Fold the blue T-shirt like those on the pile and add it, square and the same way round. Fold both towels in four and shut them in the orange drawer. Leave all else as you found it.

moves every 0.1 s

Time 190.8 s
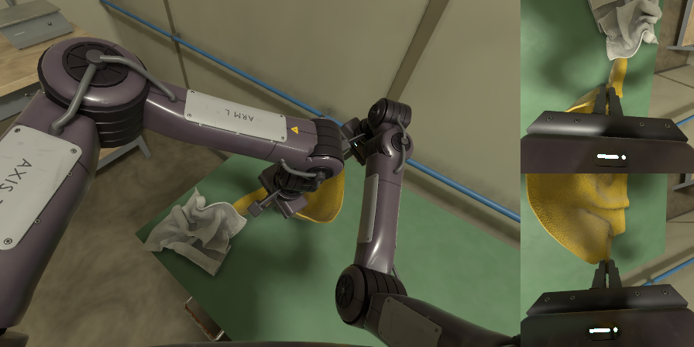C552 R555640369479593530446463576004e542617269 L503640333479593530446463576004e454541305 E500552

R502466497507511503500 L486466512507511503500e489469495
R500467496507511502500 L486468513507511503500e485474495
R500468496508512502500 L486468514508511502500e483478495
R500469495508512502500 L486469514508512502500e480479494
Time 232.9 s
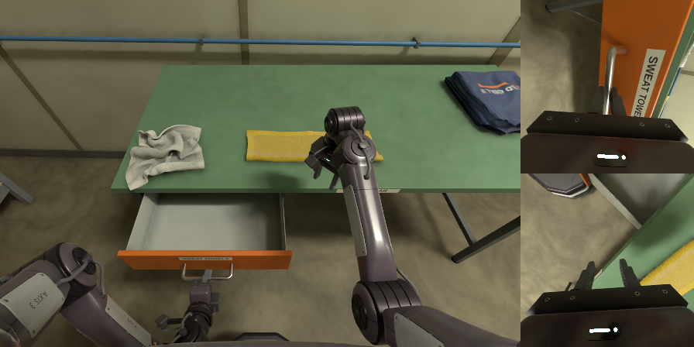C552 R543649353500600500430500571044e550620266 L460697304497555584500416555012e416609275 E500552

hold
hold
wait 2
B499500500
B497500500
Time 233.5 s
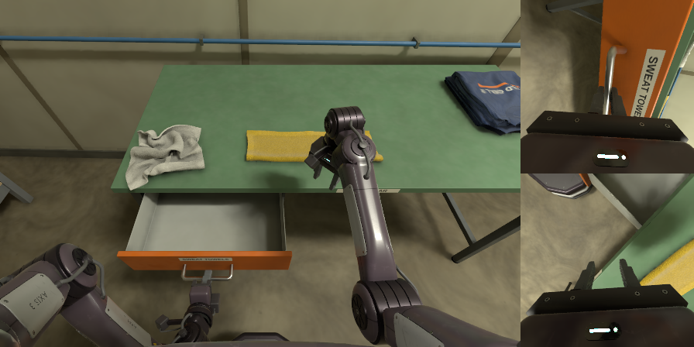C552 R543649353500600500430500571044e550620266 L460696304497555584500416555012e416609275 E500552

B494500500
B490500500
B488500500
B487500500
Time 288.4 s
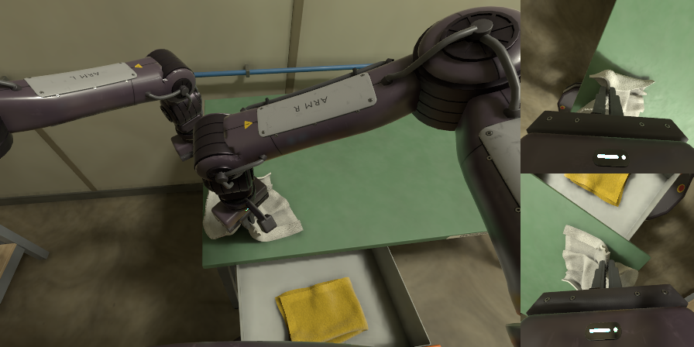C552 R492638317511599508431513429005e549537305 L462638362510599508586487549005e410549300 E500552

R522475514502492497500e511471493 L496474505502489498500
R521475514502492497500e510473492 L498475503502489497500
R521475515503490498500 L499475501503488497500
R522476516504489498500 L500475500504487498500
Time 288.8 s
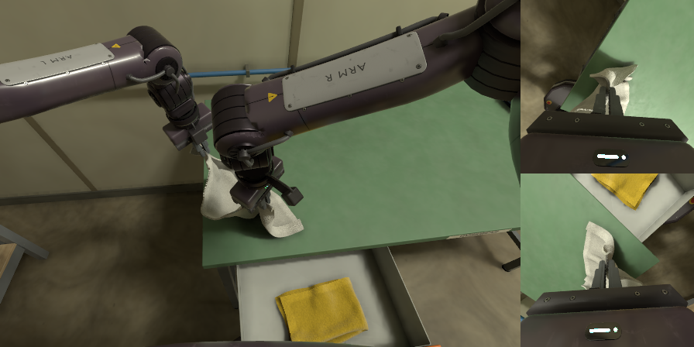C552 R501627324513598514442519421005e555525301 L461627363512598515575481563005e406545297 E500552

R522476517505489498500 L501476500504487499500
R522477517505488499500 L502477500504487499500
R522478518504488499500 L501478500504487498500
R522478519504489498500 L501478500504487498500e497488496
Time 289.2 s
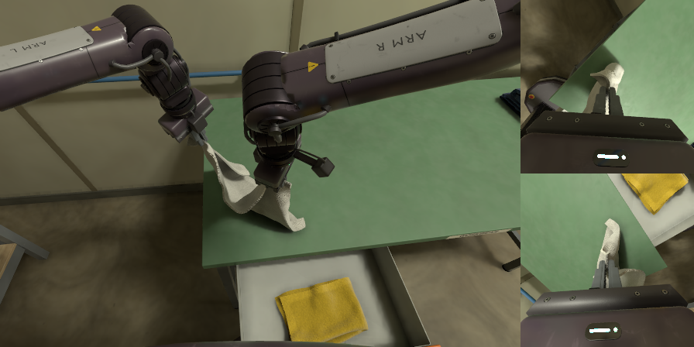C552 R510617333511597522457525413005e565518297 L460617364511597523561475575005e402542295 E500552

R521479520505489498500 L500479499504487499500e499483496
R521480520505488499500 L500479498504487499500e499486496
R521480520504488499500 L501480498504487498500e499488496
R522480521504489499500e522498491 L502481497504487498490e501486497
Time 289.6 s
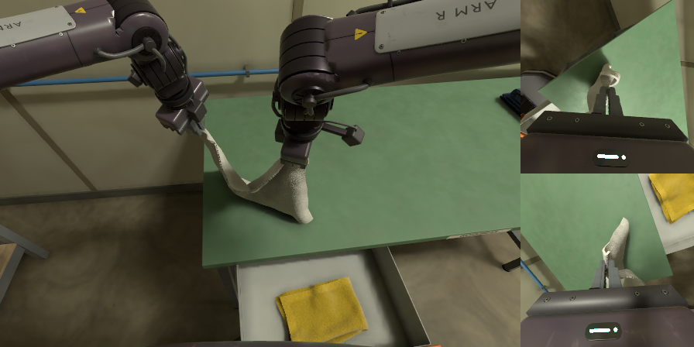C552 R520608342508595530473532409005e574513292 L460608364508595531544469584004e401536293 E500552

R522482522505489499500e521499492 L501482496504487499500e501488497
R522483522505489499500 L501483496504488499500
R521483522505489499500 L501483496504488499500
R521484522505490499500 L500484494504488499500e503490498
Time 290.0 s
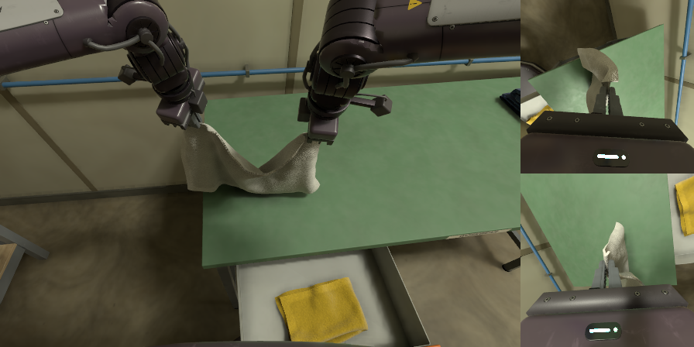C552 R529601353504592538489538408005e583512287 L461601362503593538527463589004e400531291 E500552

R519487520504491499500 L500486494504489498500e503488497
R515489516503492499500 L500490495503491499500e503490498
R511492512502494499500 L500493496502494499500e504492499
R508495508502496499500 L500495496501495499500e503493499
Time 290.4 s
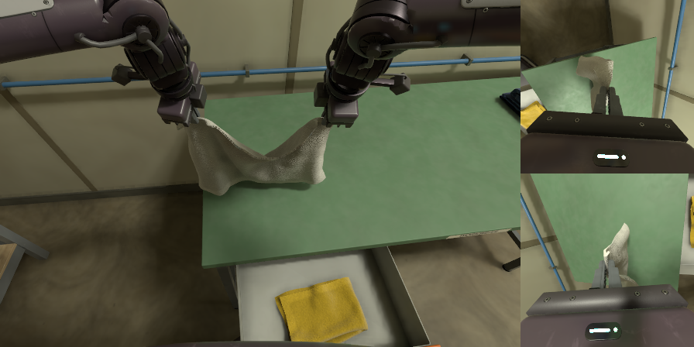C552 R535597360501591542499542409005e588512284 L460597361500591542516459590004e401526289 E500552

R503497504 L500497497
hold
R500499498
R500499498 L500499499501500500500
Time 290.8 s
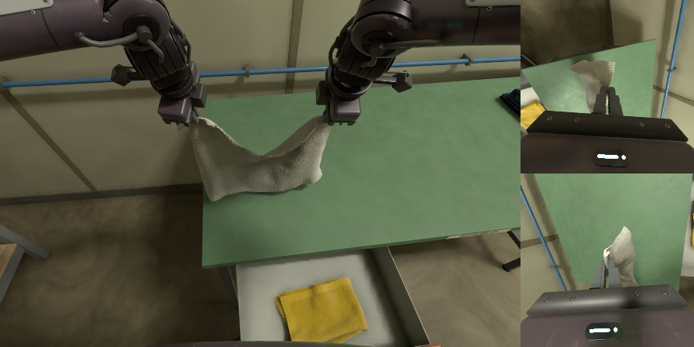C552 R536597360501591542500542409005e589512284 L461597360500591542514459590004e401525289 E500552

hold
hold
hold
hold
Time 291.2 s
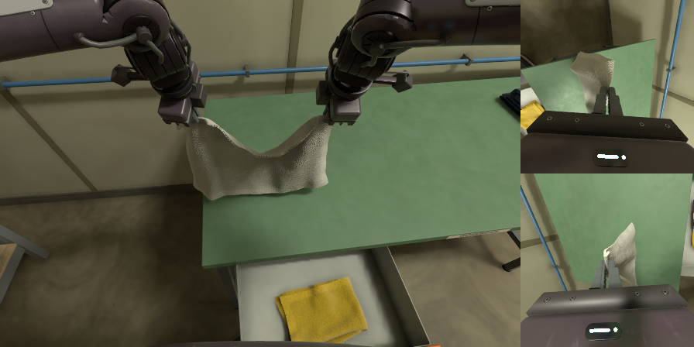C552 R536597360501591542500542409005e589512284 L461597360500591543514458590004e401525289 E500552

R499499499
hold
R499499498
hold
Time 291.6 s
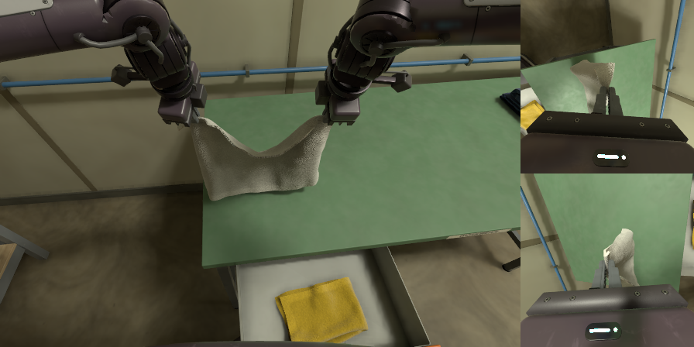C552 R535597360501591542500542409005e589512284 L461597360500591542514458590004e401525289 E500552

hold
hold
hold
hold
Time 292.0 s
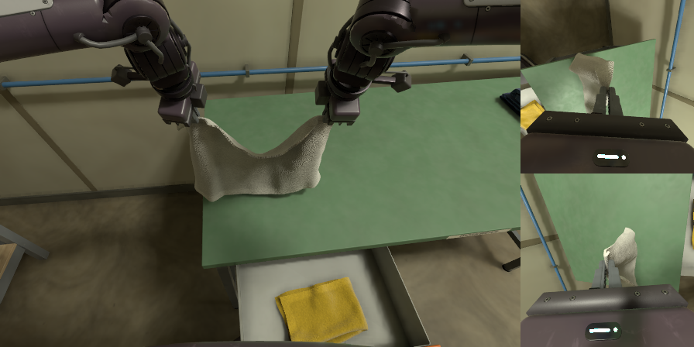C552 R535597360501591542500542409005e589512284 L461597360500591542514458590004e401525289 E500552

hold
hold
hold
hold
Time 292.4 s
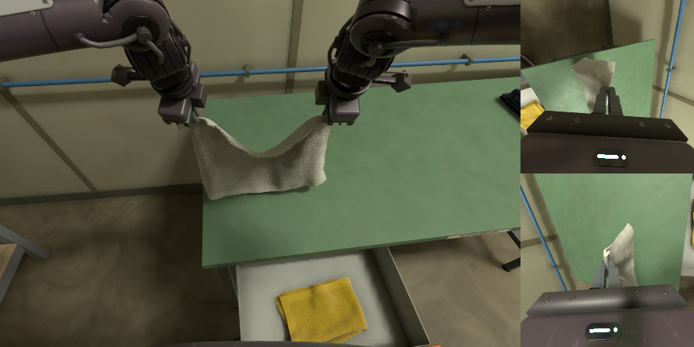C552 R535597360501591542500542409005e589512284 L461597360500591542514458590004e401525289 E500552

hold
hold
hold
hold
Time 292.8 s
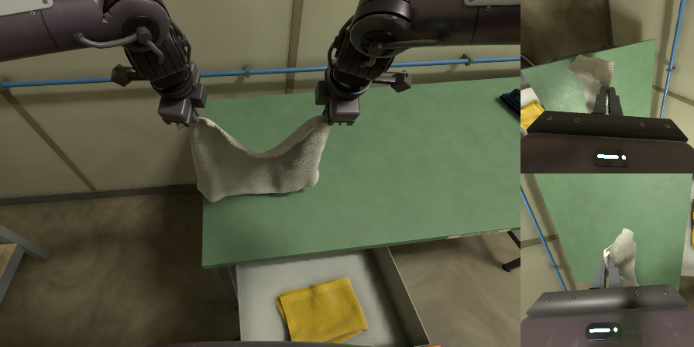C552 R535597360501591542500542409005e589512284 L461597360500591542514458590004e401525289 E500552

hold
hold
hold
hold
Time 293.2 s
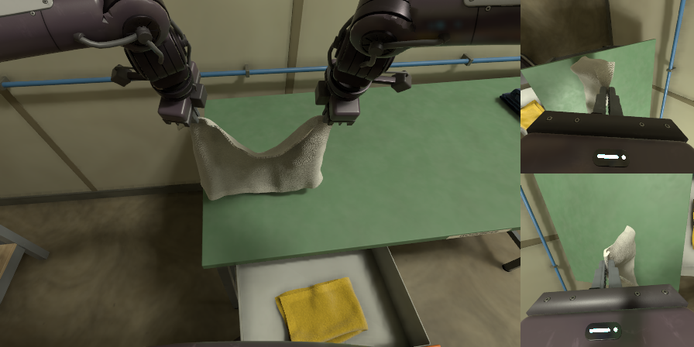C552 R535597360501591542500542409005e589512284 L461597360500591542514458590004e401525289 E500552

hold
hold
hold
hold
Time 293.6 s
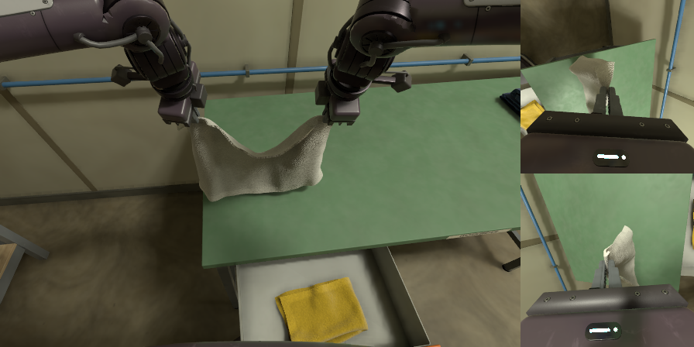C552 R535597360501591542500542409005e589512284 L461597360500591542514458590004e401525289 E500552

hold
hold
hold
hold
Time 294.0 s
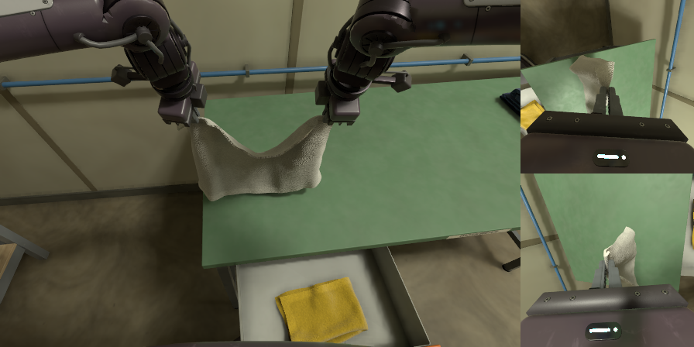C552 R535597360501591542500542409005e589512284 L461597360500591542514458590004e401525289 E500552

hold
hold
hold
hold
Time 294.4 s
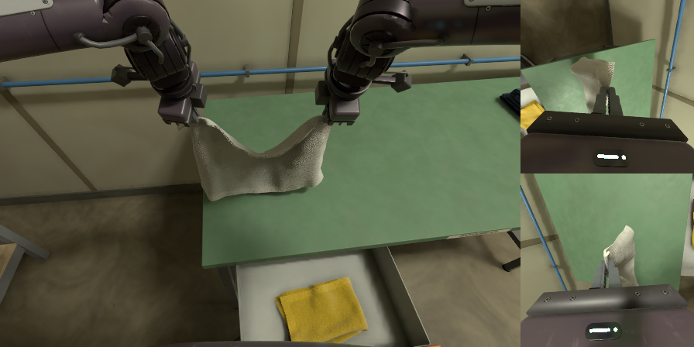C552 R535597360501591542500542409005e589512284 L461597360500591542514458590004e401525289 E500552

hold
hold
hold
hold
